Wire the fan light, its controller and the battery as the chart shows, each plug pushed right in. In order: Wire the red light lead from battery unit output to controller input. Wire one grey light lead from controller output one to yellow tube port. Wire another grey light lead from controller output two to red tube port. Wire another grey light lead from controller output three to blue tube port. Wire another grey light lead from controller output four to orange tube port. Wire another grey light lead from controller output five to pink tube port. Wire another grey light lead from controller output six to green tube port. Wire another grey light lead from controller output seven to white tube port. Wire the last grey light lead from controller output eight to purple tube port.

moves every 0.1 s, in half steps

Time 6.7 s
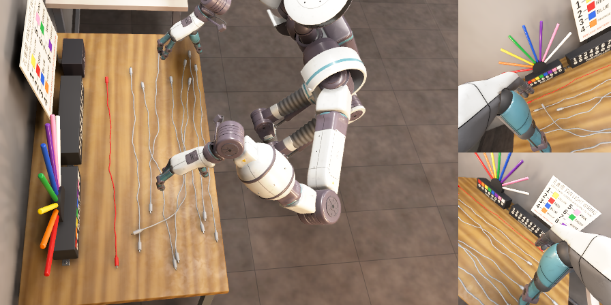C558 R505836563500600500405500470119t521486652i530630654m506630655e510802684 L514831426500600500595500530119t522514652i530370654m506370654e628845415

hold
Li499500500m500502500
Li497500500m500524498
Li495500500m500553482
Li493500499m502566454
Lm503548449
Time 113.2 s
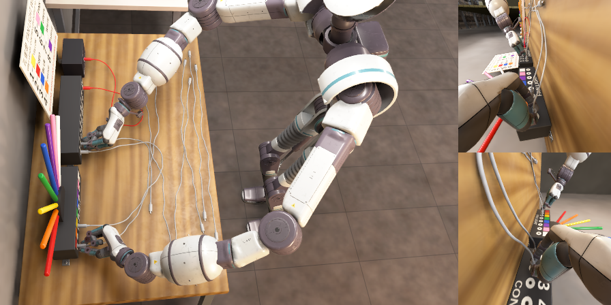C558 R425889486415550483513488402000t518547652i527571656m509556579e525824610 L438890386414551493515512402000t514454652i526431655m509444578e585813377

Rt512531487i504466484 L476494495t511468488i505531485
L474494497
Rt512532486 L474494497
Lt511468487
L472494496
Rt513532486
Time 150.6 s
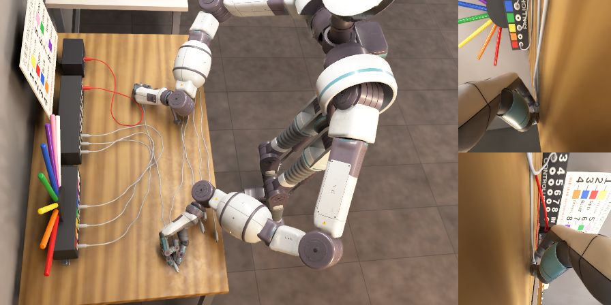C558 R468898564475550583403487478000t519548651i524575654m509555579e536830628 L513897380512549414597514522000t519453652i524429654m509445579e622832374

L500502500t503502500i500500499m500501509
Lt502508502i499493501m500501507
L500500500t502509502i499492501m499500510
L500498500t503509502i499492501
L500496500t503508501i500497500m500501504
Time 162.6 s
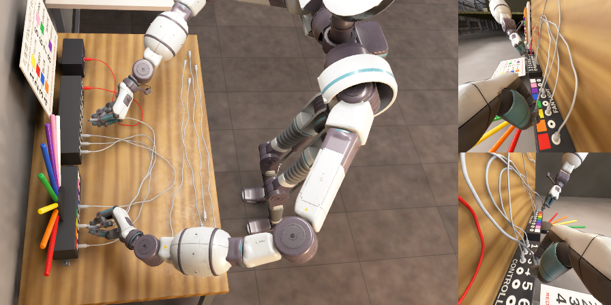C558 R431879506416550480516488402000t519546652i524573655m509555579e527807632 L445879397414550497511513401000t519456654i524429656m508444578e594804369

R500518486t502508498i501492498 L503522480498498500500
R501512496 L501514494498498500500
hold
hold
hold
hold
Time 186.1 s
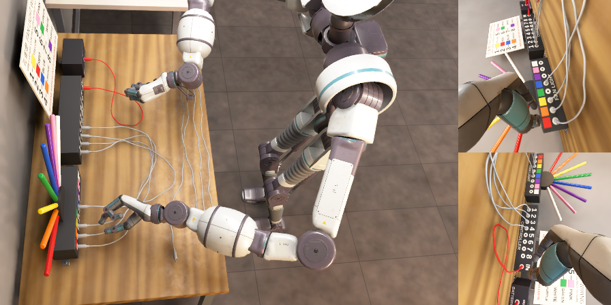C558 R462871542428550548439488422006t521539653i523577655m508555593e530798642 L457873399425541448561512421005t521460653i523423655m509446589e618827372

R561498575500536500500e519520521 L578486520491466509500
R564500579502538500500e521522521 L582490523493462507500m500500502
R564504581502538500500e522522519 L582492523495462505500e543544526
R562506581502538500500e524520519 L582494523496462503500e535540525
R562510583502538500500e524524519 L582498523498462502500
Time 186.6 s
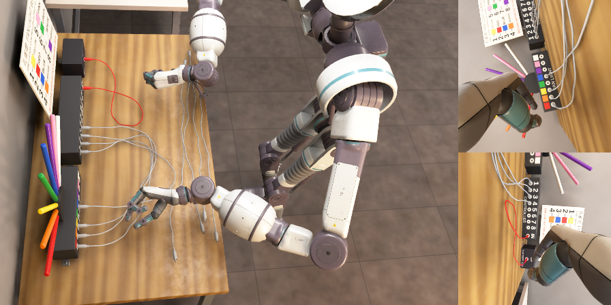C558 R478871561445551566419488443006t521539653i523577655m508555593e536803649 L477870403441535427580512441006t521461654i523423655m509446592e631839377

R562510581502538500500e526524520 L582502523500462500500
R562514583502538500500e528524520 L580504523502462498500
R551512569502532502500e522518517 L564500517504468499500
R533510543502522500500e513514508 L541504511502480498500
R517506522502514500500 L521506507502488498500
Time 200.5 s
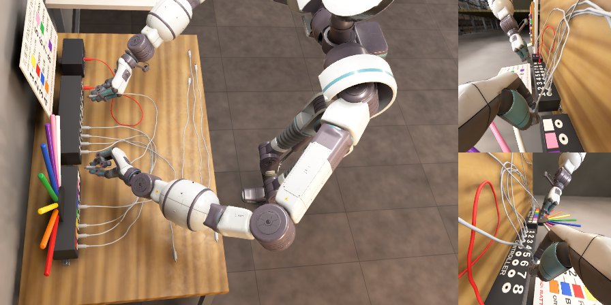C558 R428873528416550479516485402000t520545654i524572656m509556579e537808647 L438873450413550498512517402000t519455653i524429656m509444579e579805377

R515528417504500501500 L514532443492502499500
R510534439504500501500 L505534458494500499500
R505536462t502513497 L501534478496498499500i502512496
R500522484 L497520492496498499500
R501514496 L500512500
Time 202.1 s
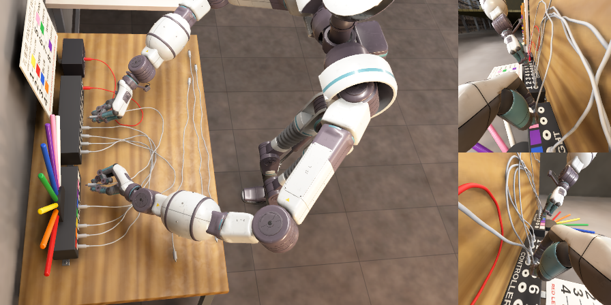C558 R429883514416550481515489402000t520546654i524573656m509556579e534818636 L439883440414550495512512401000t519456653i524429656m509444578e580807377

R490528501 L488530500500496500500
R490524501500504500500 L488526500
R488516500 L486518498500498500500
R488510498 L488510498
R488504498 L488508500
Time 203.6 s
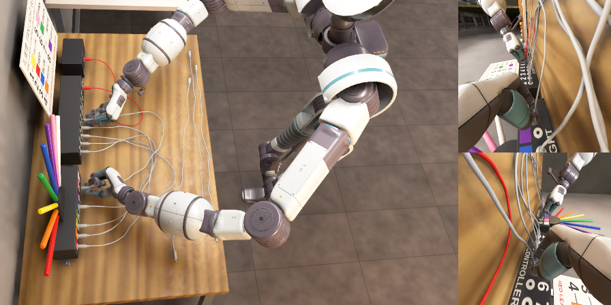C558 R423889513415550483513488402000t520546654i524572656m509556579e533822630 L433889440414551493515512402000t519455653i524428656m509444578e576811382

R494500501 L492500497t502487496i502513496
R492502501t502514496 L492502499t503485495i503516495
R492504499t502516495i502485496 L492504501t503483495i503518494
R492504497t502517494i502483495 L492504501t503481494i503520493
R493500495t503519493i503481493 Lt503479493i503521492
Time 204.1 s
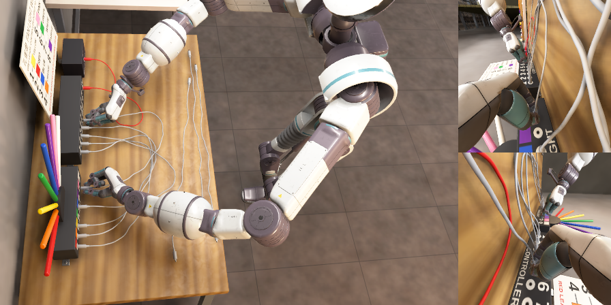C558 R423889513415550482514488402000t519546653i524573656m509555579e533822630 L432889440414550493514512402000t519455653i525429656m509444578e575811383

R492498499t503521492i503479492 L494500499t504478492i504522491
R492500501t503523492i504477492 L494500499
Ri504478492 Li503521492
Rt504523492 L496504499
hold
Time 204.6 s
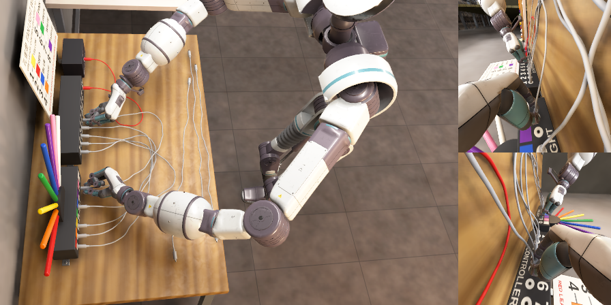C558 R423889513415550483513489402000t519547653i525572656m509555579e532821630 L432889439414550493515512402000t519455653i526429656m509444578e575811383

hold
R496504499
hold
R494502499t505525491i504475490 L494502501t505476491i502524490
R492502499t505526490i504474489 L492502501t505475491i502526490
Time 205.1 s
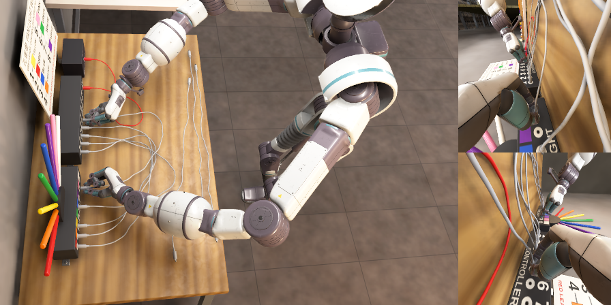C558 R422889513415550483513489402000t519547653i527572656m509555579e532821629 L432889440414551493515512402000t518455653i524429656m509444578e575811383

R488502498t505527490i503473489 L488502498i504526489
R486504498 L486502498
R484504496t507526490 L486506502t506475491
R480502497t508527490 L482504502t509475491
R478502497 L480504501t511475491
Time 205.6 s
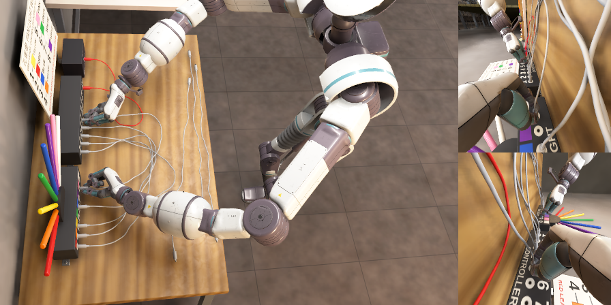C558 R421889513415550483514489402000t517547653i525571656m509555579e531821628 L431889439414551493515512402000t516453652i528430656m509444578e574811383

Lt508476492i501526489
hold
hold
hold
hold
Rt508529488i505472488 Lt510473490i505528488
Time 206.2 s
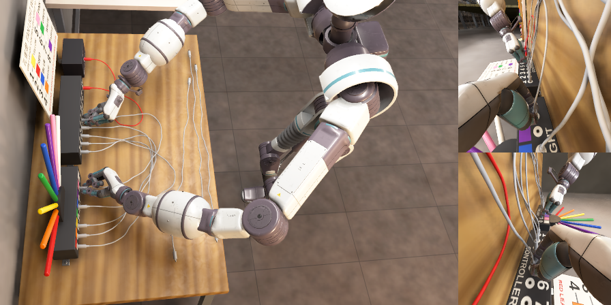C558 R421889513415550483513489402000t518547653i525571656m509555579e531821628 L431889439414551493515512402000t514454652i525431655m509444578e574811384

Rt508530488 L482500500i505528487
L480500499t510472489
L478500499
hold
Le487494508
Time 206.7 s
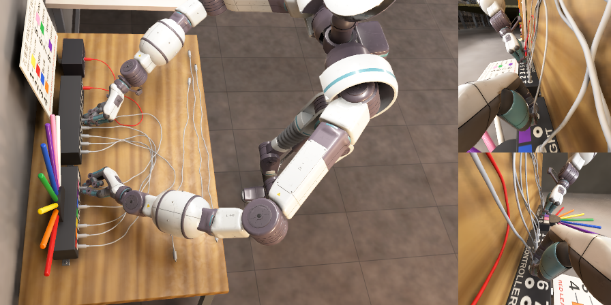C558 R421889513415550483514489402000t519547653i524571656m509555579e531821628 L431890440414551493515512402000t514455652i525432655m509444578e573811384

hold
hold
hold
R492504501 L490500499
R498504502 L500500498
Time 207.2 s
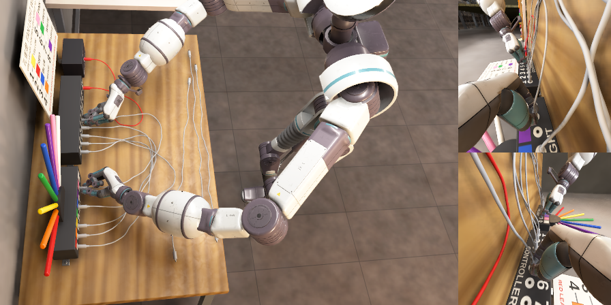C558 R421889513415550483514489402000t519547653i524571656m509555579e531821628 L431890440414551493515512402000t514455652i525432655m509444578e573811384

R502504502 L502498500
R504502503 L504498501
L504498501
L504498501
hold
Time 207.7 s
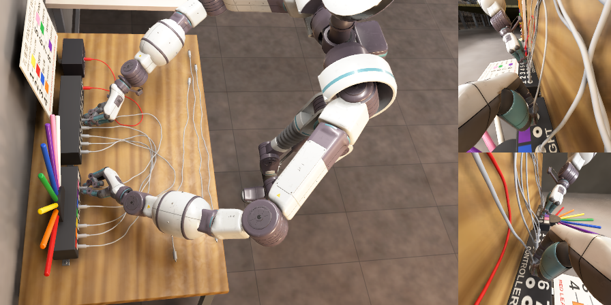C558 R421889513415550483513488402000t518547653i524572656m509555579e532821629 L431890440414551493515512402000t513455652i524431655m509444578e574811383

R504500501
R502500500t509531487i506469487 Lt512470489i506529487
R498500500t509532486i506468486 L500498502t512469488i506530486
R494502499 L494500503
R490502499 L490500503t512471490i506528487
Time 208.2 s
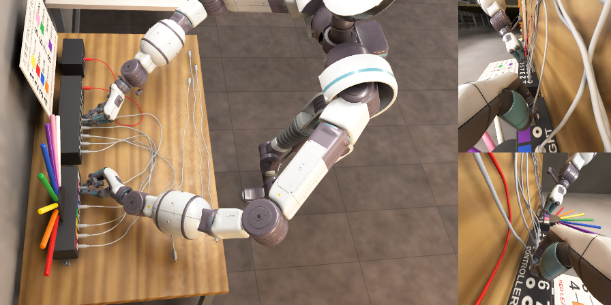C558 R421889513415550483513488402000t518548653i525572656m509555579e532821628 L431890440414551493515512402000t513455652i525431655m509444578e574811384

R488502498 L488500500t512470489i506529487
R488502498 L484500500t512469488i506530486
R486502498 L482500500
R484504498 L480500499
hold
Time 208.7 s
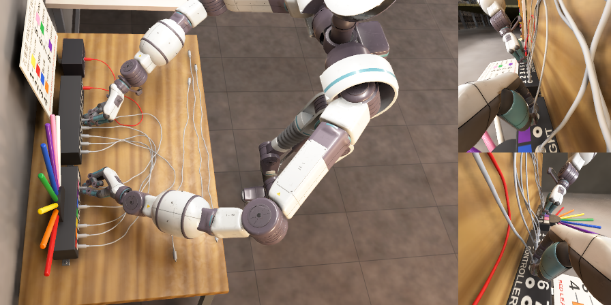C558 R421889513415550483514489402000t518548653i525572656m509555579e531821628 L431890440414551493515512402000t514455652i525432655m509444578e573811384

hold
L480502499
hold
L478502501
hold
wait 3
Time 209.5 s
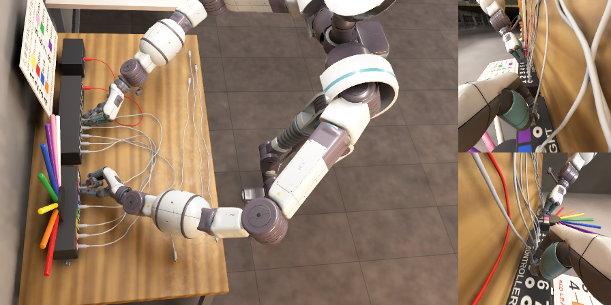C558 R421889513415550483514489402000t519548653i525572656m509555579e531821628 L431890440414551493515512402000t514455652i525432655m509444578e573811384

R490504499t504516494i502483494 L486500498t505484495i502516494
R494502499t500499500i500499500 L494498497t499500500i500501500
R496502499i500501500 L496498497t500501500i500499500
R498502502498502500500 L496498499
R496496499498506500500t501500500i500500499 L492494501500496500500t501500500
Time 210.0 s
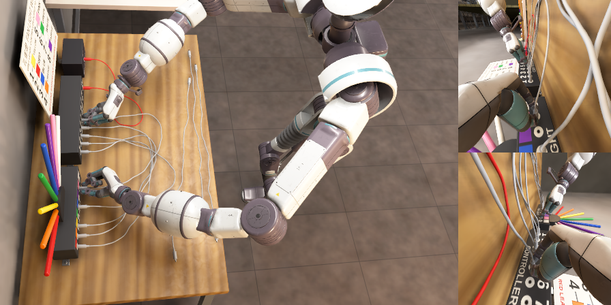C558 R421889513415550483512488402000t518546653i525575656m509555579e532821628 L430889440414550493515512402000t513457653i525429655m509444578e573811384

R496486499500510500500t500499500i500500499 L487490504500490500500t500501500i500500499
R506466501500516500500t501495500i500504500m500500501 L495474507500482502500t500505499i499496499m500500501
R525452507500524500500t502493500i499505499m500501504 L511460508500476502500t502506500i499492499m500500502
R551450525500528500500i499503499m500499505 L539452507500472502500t504505500i499493500m500501508
R569450541500530500500t502497500m500499509 L560452506500470502500t506501501i500497501m500503508
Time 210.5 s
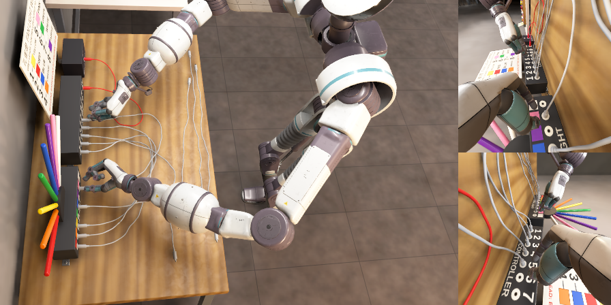C558 R426880515414551497496488401006t520540653i524578655m509556582e537824634 L433882441416550478532512406008t517463653i524423654m509445581e582819382

R574456554502530502500i499499500m500500506 L571456499497470504500t504498501m500501509
R573466560502530502500i500499500m500502505 L573462499497470506500i500501500m500499505
R570478566500530502500m500500503 L575474496497470506500m499498505e580568506
R570482570500530502500m500500502e554518547 L577480496497468506500m500500503
R571486572502532502500m500500502e551512543 L579480494497468506500m500500502
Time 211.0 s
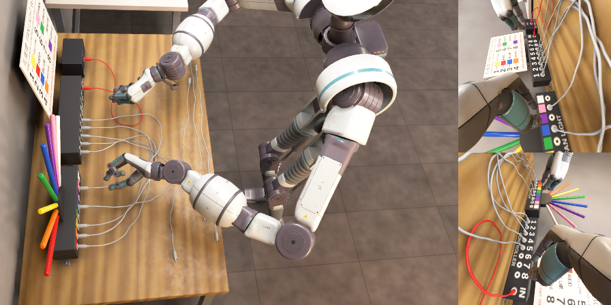C558 R445872533416551521469488406006t521539653i524577655m509555590e552831648 L453873439424548456556512418006t521461654i524423655m508445592e604836382

R571486574502532502500m500500502 L583484495496468503500m500500501
R571492576502532500500 L583488495496468503500
R567494575502532500500m500499501 L581492495497468504500
R566496577502532500500m500499501 L579494494498468502500e542534518
R566498577500532500500 L579496494498466502500e536532517
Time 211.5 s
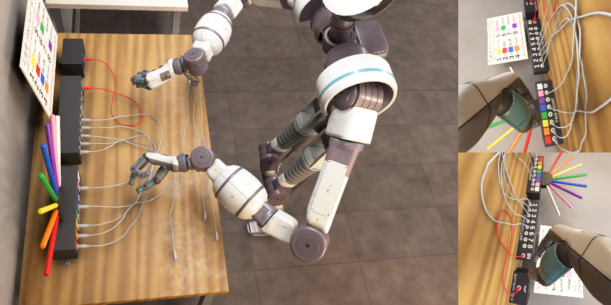C558 R466869557427551545442488420006t521539653i524577655m509554593e565833658 L478870436441545434578512438006t521461654i524423655m509445593e618846385

R564500577500532502500 L580498492498466500500e536532521
R565504577502532502500 L582502493500468500500e535534525
R565504577502532500500 L580500492500468500500e535532525
R566510579502532498500 L580508492500468498500e533534528
R562506579502532500500 L578506490500468498500e531530528
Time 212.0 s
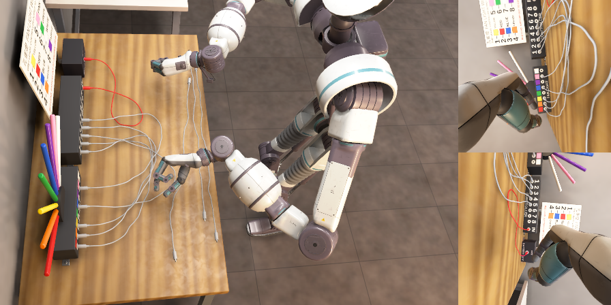C558 R484870579442551564422488439006t521539653i524577655m509554593e577832667 L500870433462546420592512463006t521461654i524423655m509445593e628853390

R564512579502532500500 L580512490502466498500e531532528
R562514579502532500500 L578512492502466498500e530532530
R562516579502532500500 L578514492502468498500e532530532
R562516579502532500500 L578516490502468500500e534528531
R562520579502530500500 L578522490500468500500e534528531
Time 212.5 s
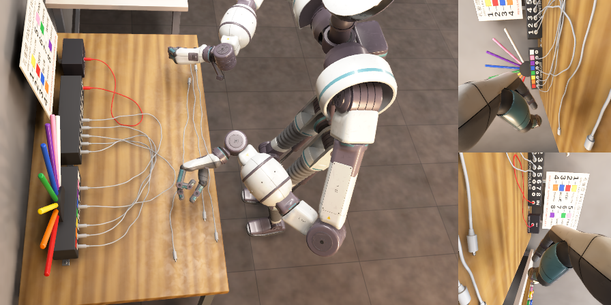C558 R502874601462551577408488463006t521539653i524577655m509554593e587829674 L522874430486549414599513491006t521461654i524423655m509445593e638860397

R557520574502530500500 L572522491500468500500e530526532
R551520569502530498500 L564520492500470498500e526522532
R541520556502524498500 L551520493500476498500e523520527
R531516542502518500500 L539516495500482500500e524524531
R519512525500512500500 L525512497498488500500e518522529
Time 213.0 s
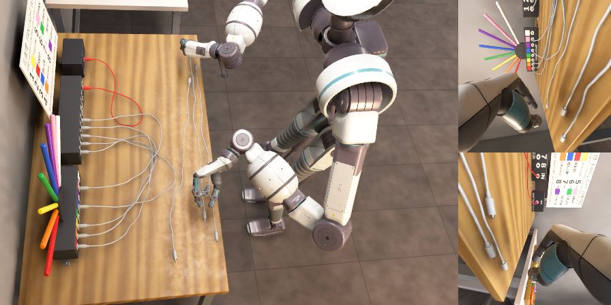C558 R514879617479551584402488483006t521539653i524577655m509554593e594825679 L538879428504550414598512512006t521461654i524423655m509445593e646865404

R508504513500506500500 L510504499498494500500e508510517
L502502500
hold
hold
hold
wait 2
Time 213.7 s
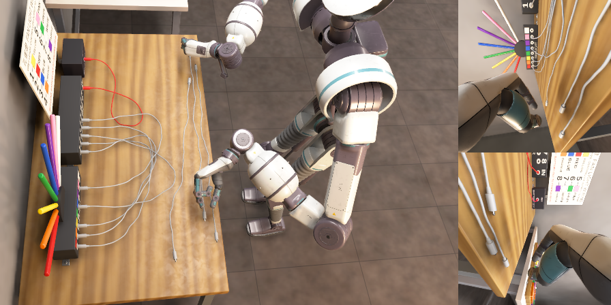C558 R515879618481551584402488485006t521539653i524577655m509554593e595825679 L538879428506549413598512514006t521461654i524423655m509445593e647867406

hold
R500516500t500498500i499501500 L498514500500502500500t501502500i500498500
R502534500500498500500 L498534500500504500500
R502556500500494500500e505512495 L500556498500508500500
R502568500500494500500i500501500e505514493 L500568498500510500500
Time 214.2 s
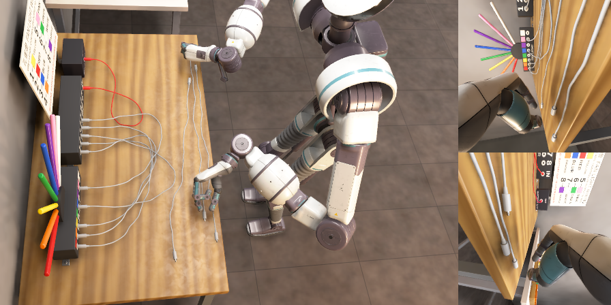C558 R515886618479550584402488483008t521537653i523578655m509554593e596827678 L538885427503549413599512511009t522463654i524421655m509445593e650866405

R502568498500496500500 L500568498
R500554500500496500500 L498554500500504500500
R502538500 L500538502
R500518500 L502518502
Lt502500500
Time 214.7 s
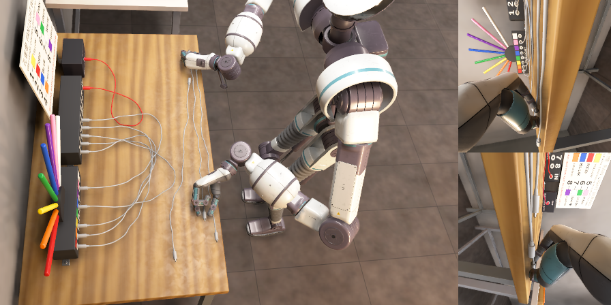C558 R515898617477550583403488480008t518538653i523579655m509554593e597831676 L538897428500549413599512507008t518462653i524421655m509445593e653866406

Rt504500501 L500506498t504500500
Rt505499501 Lt505501500
Rt506499501 Lt506502500
Rt505501501i500499500 Lt506499500i500501500
R498504502t504504500i500496500 Lt504497501i500504500
Rt504505500
Rt504505500i501494500 L498506498t504496501i501505500
Rt504505500i501493499 Lt504494500i501507500
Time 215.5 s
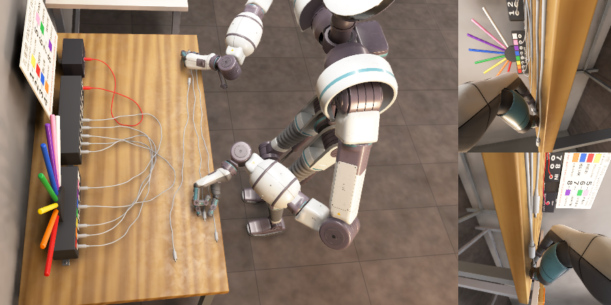C558 R515898617477550583403488480005t518540653i523578655m509554593e597831676 L538898428500549413599512507006t517461653i523422655m509445593e653866406

Rt504505500i501493499 L498506498502500500500t504493500
Rt503505500i501492499 Lt504493500i501508499
Rt503505500 L501506496t504494500i502510499
Rt503505500i501492499 Lt504494500
Rt503504499i501492498 Lt504495499i502509498
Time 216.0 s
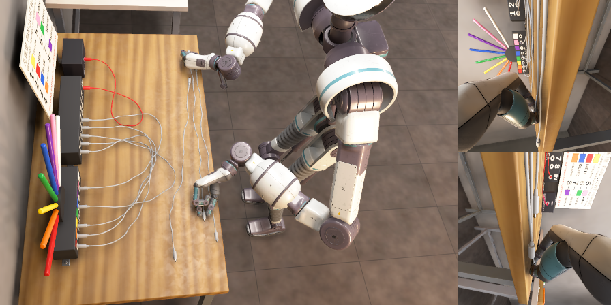C558 R515898617477550583403488480000t518545653i524575656m509554593e597831676 L538898428499549413599513507000t518455654i523425657m508445593e653866406

Rt504510496i503485495m500500497 Lt504489496i502515494m500500497
Rt505517494i504479492m500499496 Lt505482493i504522491m500501496
Rt504518494i504477492m500499496 L500506498t505481493i504524491
Rm500500496 Lm500500496
Rm500500496 Lt504483494m500500496
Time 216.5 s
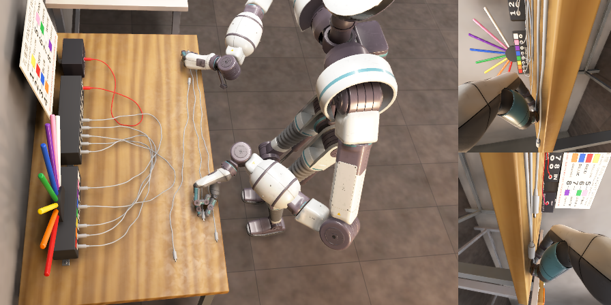C558 R515898617476550583403488480000t519547652i524574656m509553589e597831676 L538898427499549413599513507000t519452653i524426656m509446589e653866406

Ri504478492m500500496 Lm500500496
R502504502m500500496 L500504498m500500496
R502496502 L500496498e495496493
R500484500m500500496 L500484500m500500496e493494491
R495462495498496498500 L494462503500504500500e492490487
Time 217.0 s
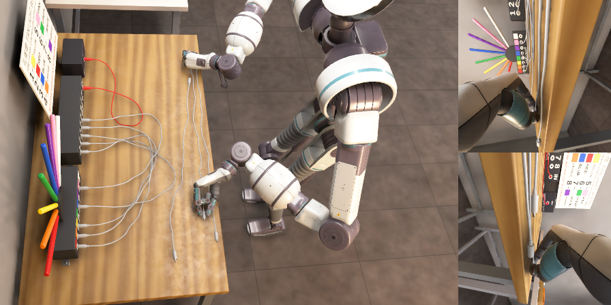C558 R515897617477550583403488480000t519547653i525573656m509554583e597830676 L538896427500549413599513507000t519453653i524427656m509446582e652865405

R485442490498490500500t503511497i502485495m500501497 L483442506502510500500t503487496i503516495m500499497e486486480
R470434480498480502500t503507498i501490497m500501498 L466434514502520500500t503492498i502511497m500499498e477482473
R456432470498472502500m500501498 L449432523502528502500t503491497i502512496m500499498e468480468
R440438462498468502500t503509497i501489496m500501499 L431440531504532503500e460478470
R429452456496466501500t503512497i502487496 L421452534504534503500t502487496i502514495e453480474
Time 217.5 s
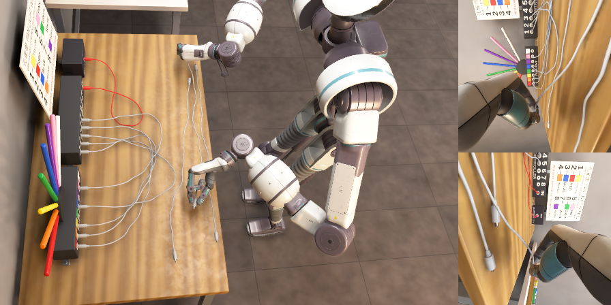C558 R507881612463551577407487464000t519545653i524572656m509555579e594820681 L528881432485550415599514490000t519455653i524428656m509444579e645861398

R422462451496464501500t503514495i502486495 L413462535504536503500t502484495i502515495e451482477
R420474449496464501500t503516495i503484495 L412474537504536503500t503482495i503516495e451482477
R416476449496464503500t503518494i503482494 L408478536503536504500t504481494i503518494e448478479
R416480451496464503500t503519494i503481493 L408482536503536504500t504480493i504521492e448476479
R416486449496462501500 L408486536504536503500i503521492e448476481
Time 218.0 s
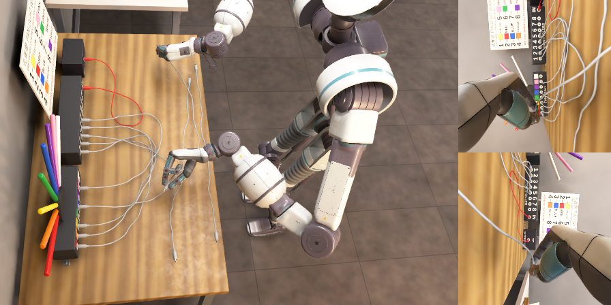C558 R485872598440552561423484438000t519546653i524572655m509556579e587816681 L503872442458551425590517461000t519454653i525428656m509444578e631856393

R416490449494462501500 L406488538506536503500e446476483
R414490450494464501500t504519493 L404490538506538503500
R412492450496464501500 L406494536506538503500
R412492450496462503500e462496485 L405494534506536503500
R412494450494462503500 L405496534504536503500
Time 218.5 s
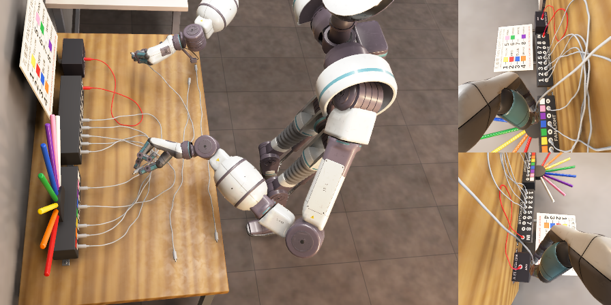C558 R459869581422552534450480415000t519546653i524571655m509556579e578816677 L475869454434552446571520433000t518454653i524428656m509444578e615850390

R409496454494462501500 L403496534504538503500
R409498454496464501500 L401498531506538503500e427452486
R407502454496464501500 L401502529506538503500e421446488
R407504456496464501500 L402504527504536503500e416440491
R412506462496466501500 L406508522504534503500
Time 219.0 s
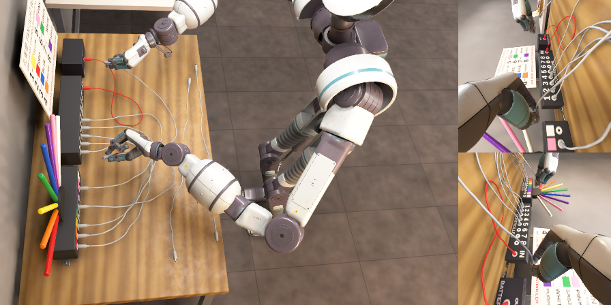C558 R437868569414551508477477405000t519546653i524571655m509556579e563815669 L451868463420551469548523415000t518454653i524428655m509444578e594839389

R416506467496468501500 L411506517504532503500
R421512471496470499500 L418512513504532501500
R426514476496472499500 L420514508504530501500
R432516481496474501500 L427516501504526501500
R445522489498478502500t504516495i503485495 L442522496502522500500
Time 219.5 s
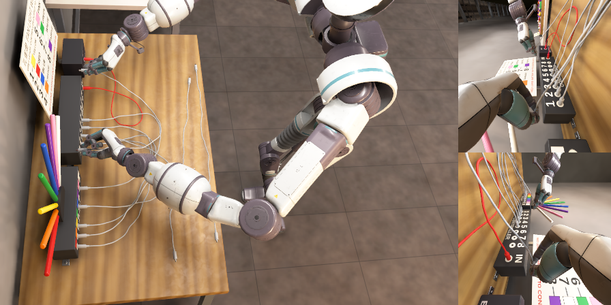C558 R416870559415550482505474404000t519546653i524571655m509556579e546813655 L428870468413549493522526406000t518454653i524428655m509444578e571819390

R458518495498484500500t503510497i501490497m500500499 L457518492502518500500
R478512497500490500500t503509497i501492497 L476512495
R494508499i501491497 L494508497500504498500t505484495i503517494
Lt504490497i501511496
Li501510497
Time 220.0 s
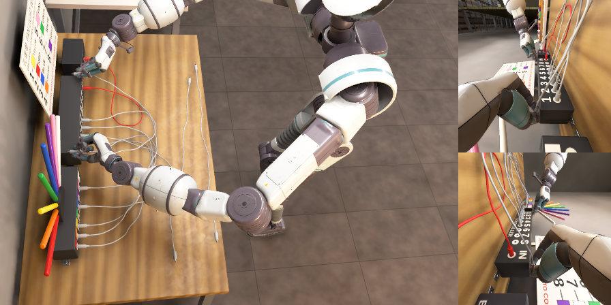C558 R408874557417549473516473405000t519545653i524572655m509556578e541814648 L420874467413549503512528405000t519454653i525428656m509444578e563812393

hold
L498502500
hold
hold
R500502498 L502504502
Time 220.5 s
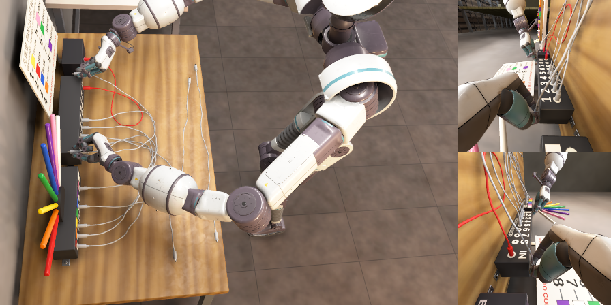C558 R408874558417549473515473405000t519545653i524572655m509556578e541814648 L420874467413549503512528405000t519454653i524427656m509444578e563811393

R499506494502500500500t502506499i501493498m500500501 L501508504t502493498i501509497
R499510496t502505499i501495499m500500502 L499512504t502494499i501507498m500500502
R500510498502500500500t502504499i501496499m500499504 L498510502t502495499i501506499m500500503
R500512500m500499504 L500512500i501505499m500501504
Rm500499504 Lm500501504
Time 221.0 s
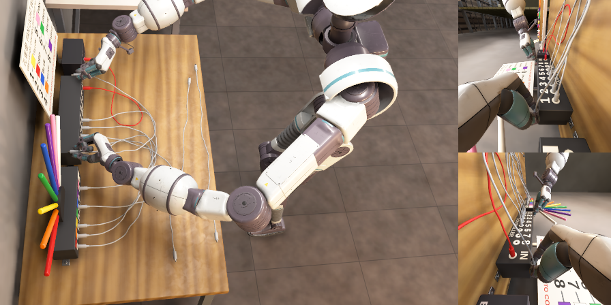C558 R408875557417549473515474405000t518545653i524573656m509555582e541815647 L420875468413549503512528405000t518455653i524427656m509445581e563813394

Rm500500503 L498512500500500500500i501506498
hold
Rt503503500m500500502 Lt504496499m500500502
Lm500500502
Ri501495499m500500502 Li501505499m500500502
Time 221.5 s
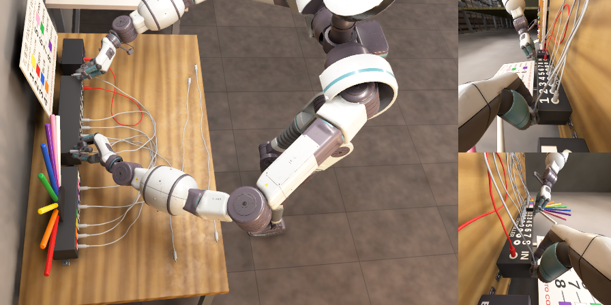C558 R408876557417549473515474405000t519545653i524574656m509554585e541815647 L420876468413549503512528405000t517455653i524427656m509446585e563814394

Rt503503500 Lm500500502
Rt503504499i501494498m500500502 Lt504494499i501507498m500500502
Rt503510497i502488496m500500501 Lt504488497i502513496m500500501
R498504500t503517494i503481493m500500498 L498504500t505482494i504520493m500500498
R500500500t504520493i504478492m500500496 L502498498t505478493i504523492m500500496
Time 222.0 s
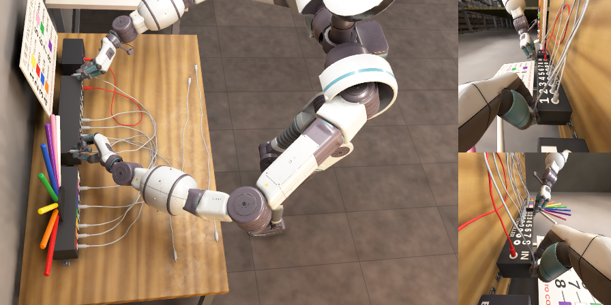C558 R408876557417549473515474405000t519546653i524574655m509554587e541815647 L420876468413549503512528405000t518454653i524427656m509446587e563814394

R504494501502500500500i504478492 L508490497496500499500
R518482500504500501500m500500496 L525480493494502499500m500500496
R533474496506500501500m500500496 L543474483494502499500t504485495i502517494m500500496
R547476482506500501500t503514496i502484495 L556480459494500499500t503490497i501511496
R557490467506498501500t502508498i501490497m500501497 L559496433494500499500m500499497
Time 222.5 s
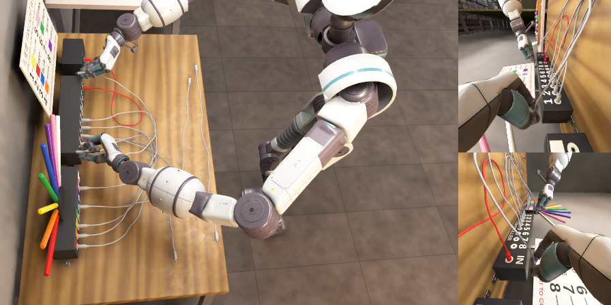C558 R414871556417549475515477404000t519546653i525573655m509555580e543811653 L428871464413549501512523403000t519454653i524427656m509445580e569809386

R553500450506498501500t502509497 L550504414494500499500t504488496i502512496
R542506441506500501500 L539506406494500497500t504486496i503514496
R531508431504500499500 L529508403494500497500t504484495i503516495
R526512429504500499500 L523510402494502499500t504482494i503519494
R522512428506498501500t502511497i501489497 L521514400494502499500t504484495i502517494e526464473
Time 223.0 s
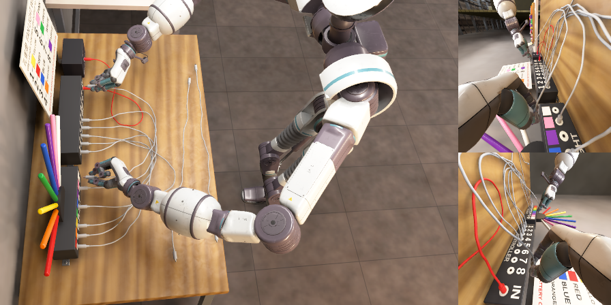C558 R425872542416550477515482403000t519545653i524573655m509556579e542809652 L438872442413550499512518402000t519454653i525427656m509444579e582800374

R519518430506498501500t502510497i501490497 L519516400494500499500t503489497i501511497e523468477
R513522433506500501500 L516520407494500497500i501512496
R510530443 L513526419494500497500i501511497
R505530462504500501500 L506530442496500499500i501512496
R503532480 L503532462496498499500
